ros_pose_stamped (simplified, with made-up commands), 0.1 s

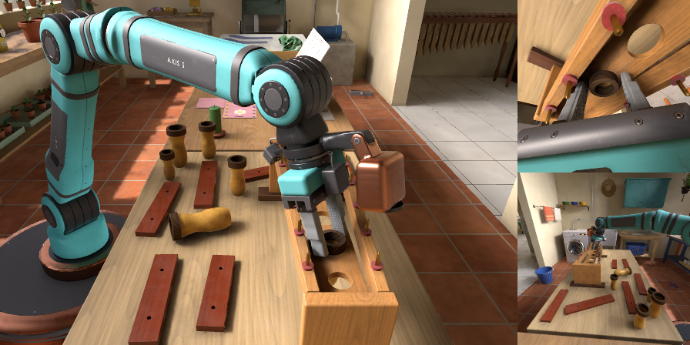R 723 -608 147, 26 -24 -94, 67 74 0, 51. Camera 582 -1049 506, 7 87 -48, 100 -8 0
pose: {position: {x: 0.7231, y: -0.6084, z: 0.1471}, orientation: {x: 0.355, y: 0.918, z: -0.065, w: 0.165}}
gripper: {position: 0.0509}

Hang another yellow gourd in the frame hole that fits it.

pose: {position: {x: 0.7182, y: -0.6042, z: 0.1689}, orientation: {x: 0.363, y: 0.915, z: -0.064, w: 0.160}}
